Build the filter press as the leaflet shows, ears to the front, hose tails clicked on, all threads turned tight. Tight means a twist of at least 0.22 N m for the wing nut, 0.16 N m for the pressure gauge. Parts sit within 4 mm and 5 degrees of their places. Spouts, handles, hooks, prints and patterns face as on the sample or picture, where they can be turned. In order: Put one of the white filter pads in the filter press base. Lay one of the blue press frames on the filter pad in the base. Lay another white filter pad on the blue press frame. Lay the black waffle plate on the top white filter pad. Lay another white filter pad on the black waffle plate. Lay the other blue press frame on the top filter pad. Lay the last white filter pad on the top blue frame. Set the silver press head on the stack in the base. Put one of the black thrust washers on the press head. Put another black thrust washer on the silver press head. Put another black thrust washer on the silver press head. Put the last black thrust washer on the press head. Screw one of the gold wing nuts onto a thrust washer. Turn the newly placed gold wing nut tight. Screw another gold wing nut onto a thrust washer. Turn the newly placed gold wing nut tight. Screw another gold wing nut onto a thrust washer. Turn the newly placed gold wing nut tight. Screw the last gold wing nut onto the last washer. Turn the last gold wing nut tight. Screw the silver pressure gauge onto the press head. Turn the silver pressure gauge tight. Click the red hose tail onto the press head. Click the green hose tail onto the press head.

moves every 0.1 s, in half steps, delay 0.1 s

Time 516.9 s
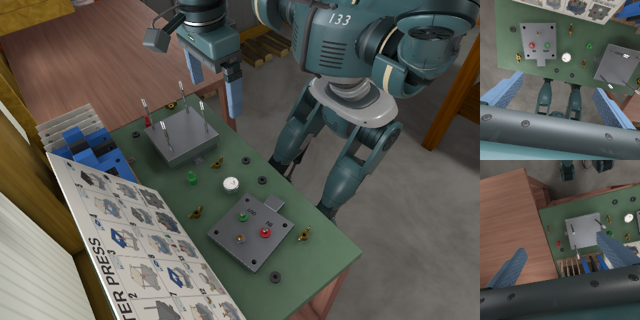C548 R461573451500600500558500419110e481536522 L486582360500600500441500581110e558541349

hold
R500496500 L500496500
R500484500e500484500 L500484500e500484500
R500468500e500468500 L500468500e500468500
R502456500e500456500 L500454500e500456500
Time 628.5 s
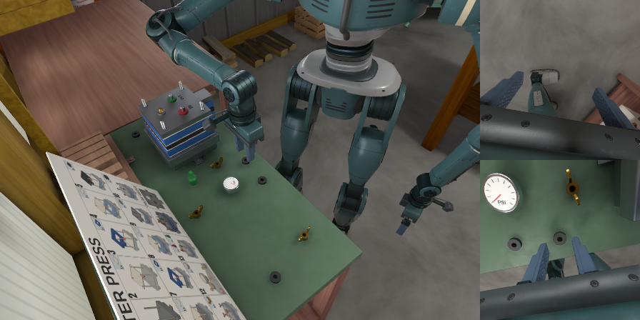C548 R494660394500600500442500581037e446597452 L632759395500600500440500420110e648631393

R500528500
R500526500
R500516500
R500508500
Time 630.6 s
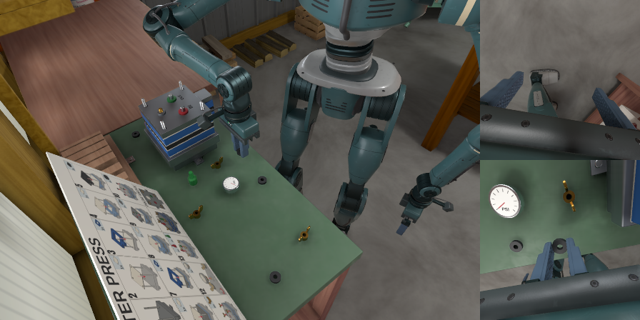C548 R489652394500600499442500581021e443592454 L632759395500600500440500420110e648631393

R445412500502500500500
R443412500
R445410500
R448410501
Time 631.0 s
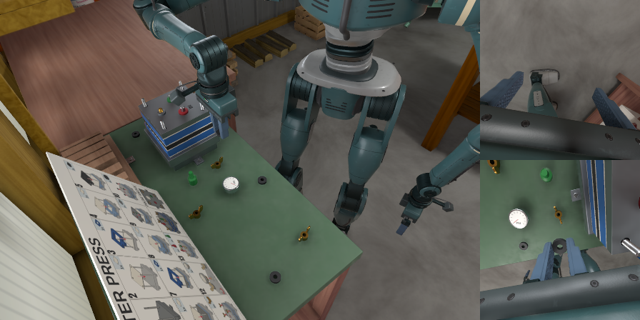C548 R477633394500600500442500581021e439583459 L632759395500600500440500420110e648631393

R448412501
R443426500
R439446499
R431474500
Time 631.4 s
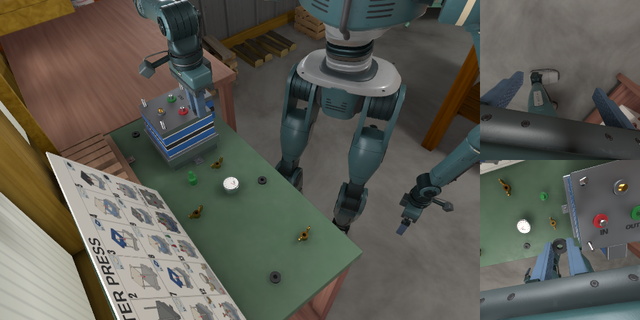C548 R465617394500600500442500581021e437576462 L632759395500600500440500420110e648631393

R425500498
R425516498
R433522497
R449518499
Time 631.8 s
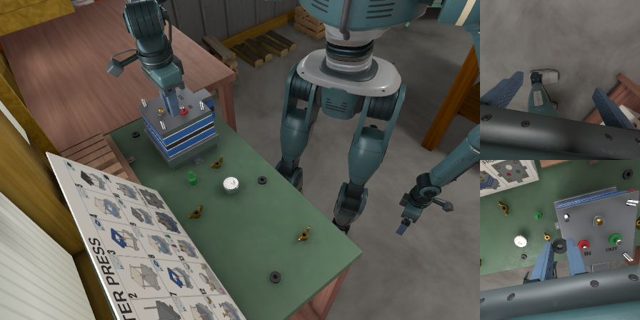C548 R450619394500600501442500581021e437575467 L632759395500600500440500420110e648631393

R465512499
R480508499
R490504499
hold
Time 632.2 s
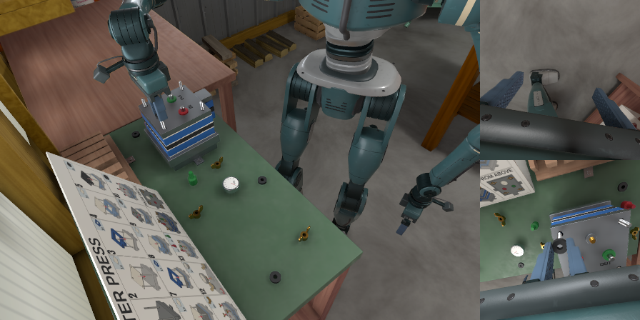C548 R445621394500600501442499581021e437575468 L632759395500600500440500420110e648631393

R500500500
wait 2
R500506500
R502512498
R502514498
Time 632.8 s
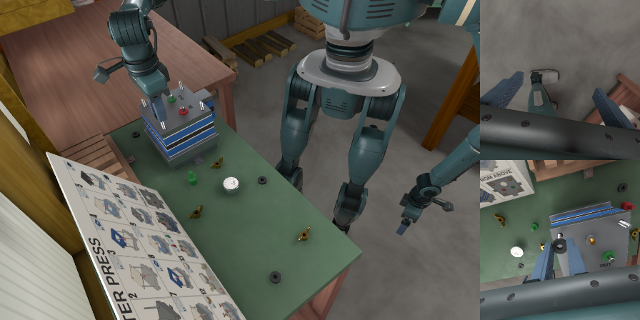C548 R445622394500600501442499581021e437576468 L632759395500600500440500420110e648631393

R500516500498500500500
R500520500
R500522500
R500524500
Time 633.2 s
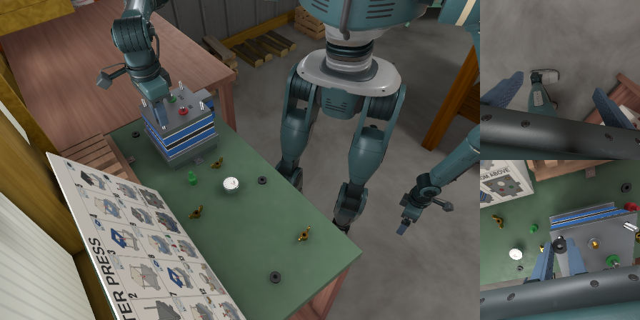C548 R445626394500600500442500581021e437577468 L632759395500600500440500420110e648631393

R500526500
R500520500
R500514500
hold
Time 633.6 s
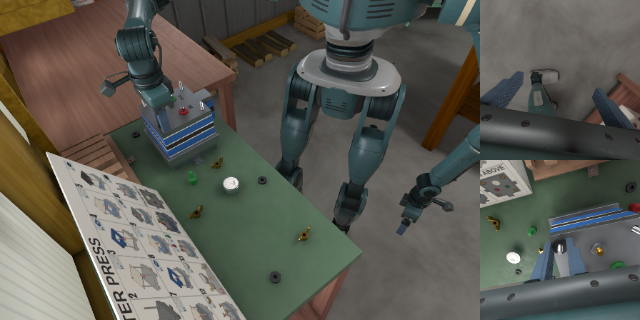C548 R445630394500600500442500581021e437578469 L632759395500600500440500420110e648631393

hold
hold
R500500500500500500510
hold
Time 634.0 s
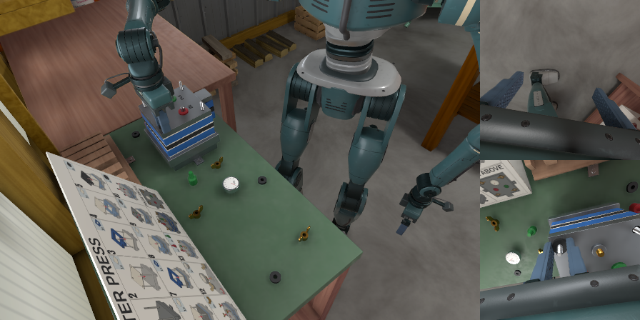C548 R445630394500600500442500581027e437578469 L632759395500600500440500420110e648631393

hold
hold
R500494500
R500484500
R498470500e498486498
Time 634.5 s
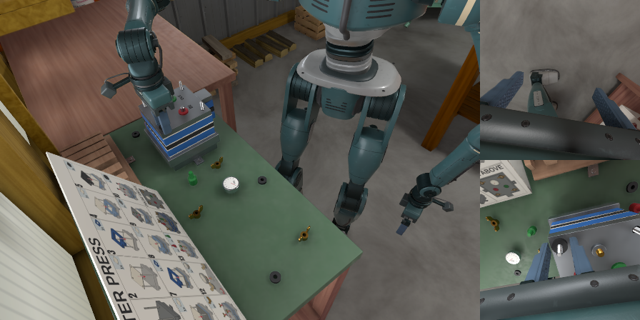C548 R445630394500600500442500581031e437578469 L632759395500600500440500420110e648631393

R494454503e496478503
R479452511500502500500
R453466523500506500500
R432484534500510500500
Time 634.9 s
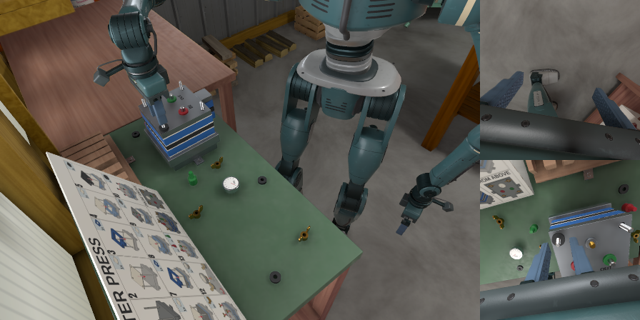C548 R442621395499600500443500582031e437574471 L632759395500600500440500420110e648631393

R419496544500512500500
R416506548502514500506
R417512554502518500500
R425522555500520500500
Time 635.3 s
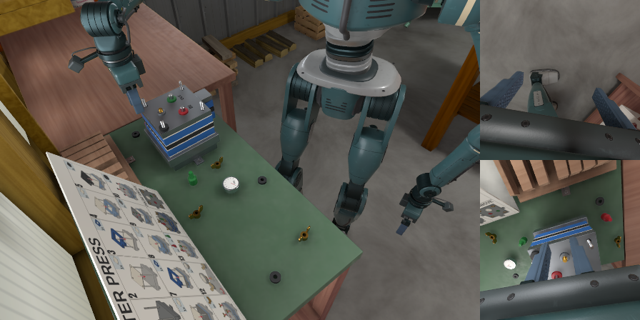C548 R425621405500600500451499587037e437572480 L632759395500600500440500420110e648631393

R433534554500520500500
R446550548500516500500
R462568544500510500500
R475582538500506502500
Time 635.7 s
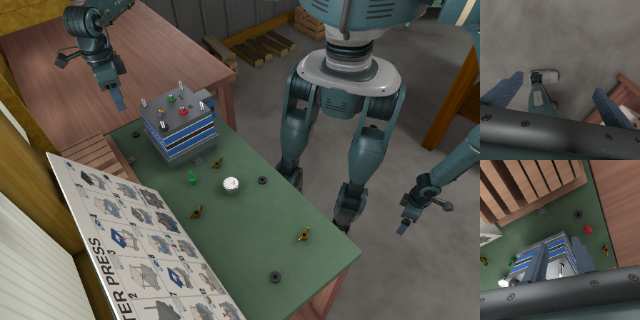C548 R412629416500600500462500593037e438572487 L632759395500600500440500420110e648631393

R485592534
R490592530500502500500
R494584527
R497566521
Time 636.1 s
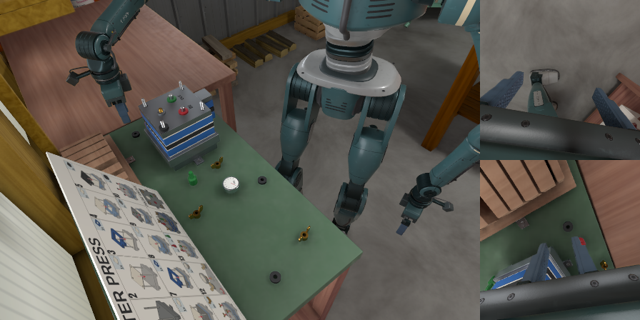C548 R409648423500600501465499594037e439574489 L632759395500600500440500420110e648631393

R496550515
R497532508
R499518504
hold
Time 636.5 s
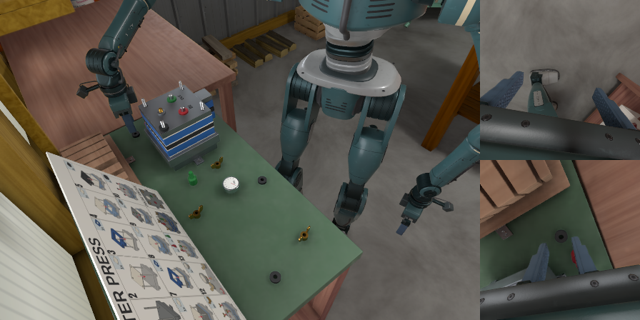C548 R408657426500600501464499593037e439576489 L632759395500600500440500420110e648631393

R500502502
hold
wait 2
R500504500
R500510500
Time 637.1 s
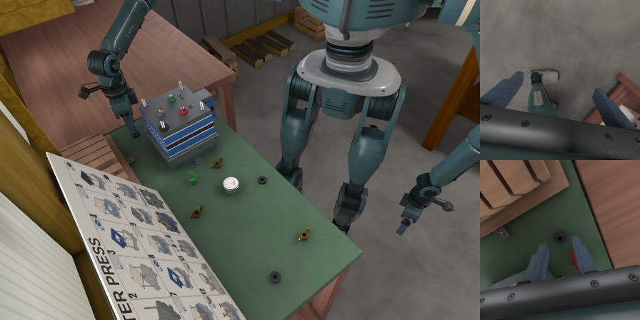C548 R408658426500600501464499593037e439576489 L632759395500600500440500420110e648631393

R500520500
R500526500
R500528500
R500526500
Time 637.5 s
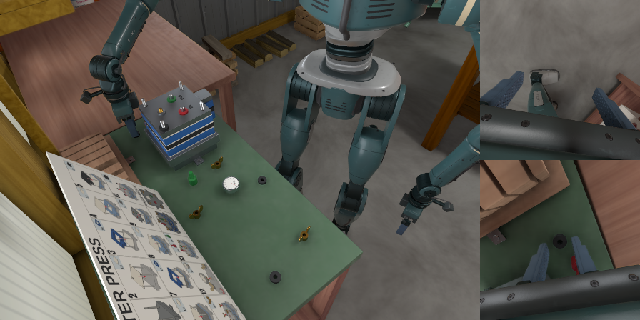C548 R408663427500600501464499593037e439578488 L632759395500600500440500420110e648631393

R500518500
R500510500
hold
hold
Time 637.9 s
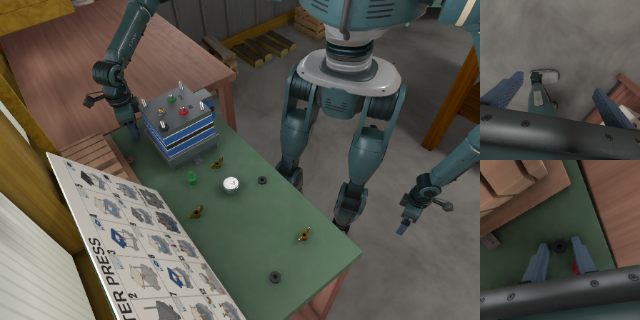C548 R408666427500600501464499593037e439579487 L632759395500600500440500420110e648631393

R500500500500502500463
hold
hold
hold
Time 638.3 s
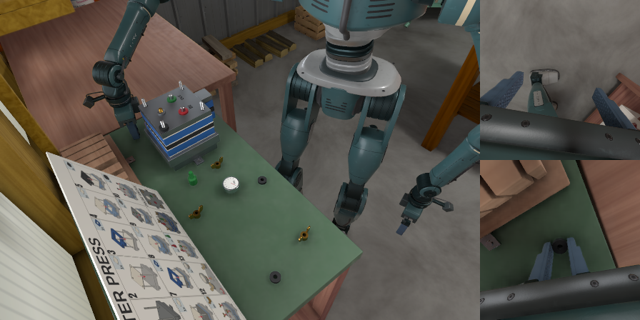C548 R408666427500600501465499594023e439579487 L632759395500600500440500420110e648631393

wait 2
R500498500
R500492500
R500482498
R500464498
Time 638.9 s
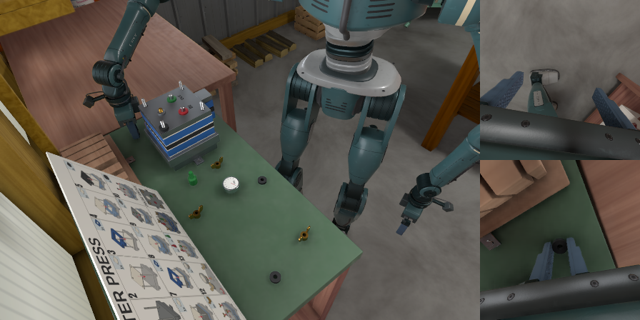C548 R408665427500600501465499594023e439578487 L632759395500600500440500420110e648631393

R501446496
R503424490
R504408483
R508396485
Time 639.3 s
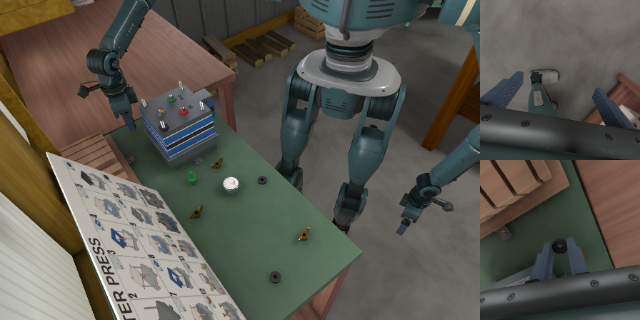C548 R409652425500600501465499594023e439574490 L632759395500600500440500420110e648631393

R516394486
R527396492
R536400495
R540412496
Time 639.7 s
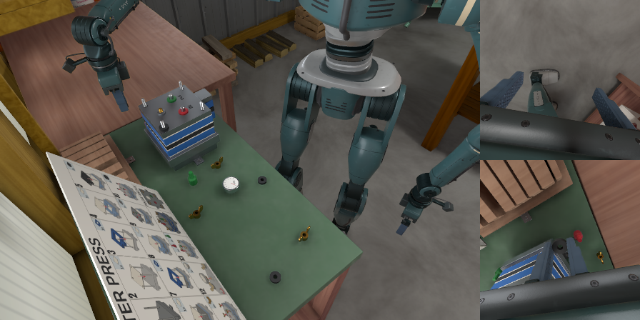C548 R413629422500600500465499594023e440570493 L632759395500600500440500420110e648631393

R542428496
R543458492
R540486486
R536508483
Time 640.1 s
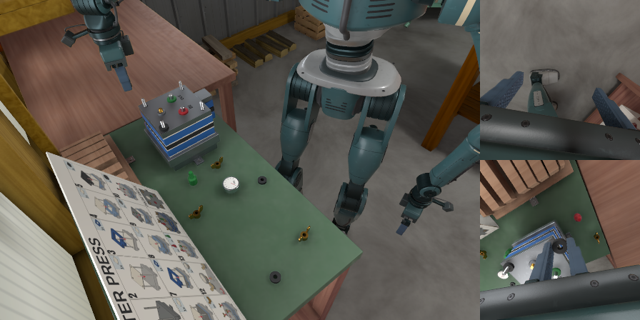C548 R422617421500600500466499594023e440568493 L632759395500600500440500420110e648631393

R532520481
R524520486
R517514490
R509508495e498494498
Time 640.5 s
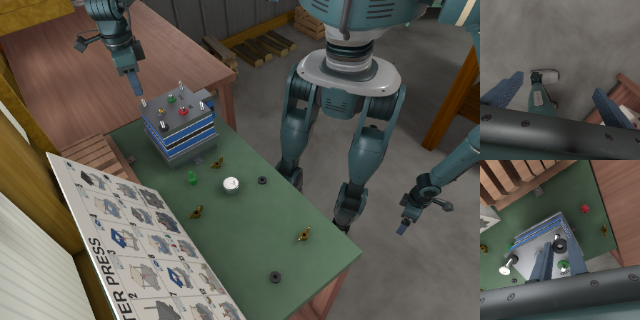C548 R427620417500600501465499594023e439570491 L632759395500600500440500420110e648631393

R504506497
hold
R500500500
hold
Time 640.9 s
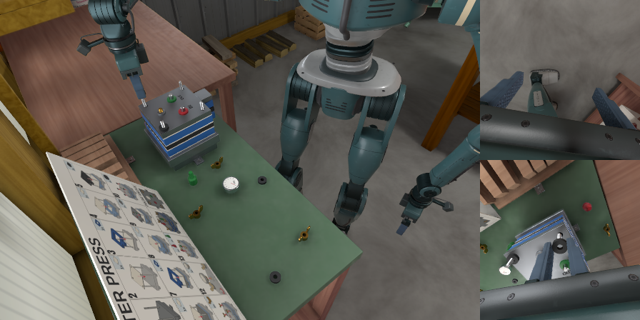C548 R428621417500600500465500594023e439569491 L632759395500600500440500420110e648631393

hold
R500506498
R500510498
R500514498
R500516500
